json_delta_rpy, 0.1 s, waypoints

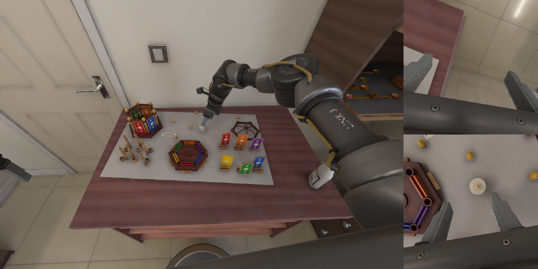R 701 -116 109, 14 28 -95, 88 -47 -1, 58. L 391 493 263, 0 0 -100, 0 100 0, 110. Base. Camera 128 -11 658, 65 -10 -75, -15 -99 0

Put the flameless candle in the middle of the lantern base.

{"right": {"position": {"x": 7.4, "y": 1.3, "z": -1.6}, "rotation": {"roll": 0.4, "pitch": -0.6, "yaw": -2.0}}, "left": {"position": {"x": -0.3, "y": 0.0, "z": 0.0}}}
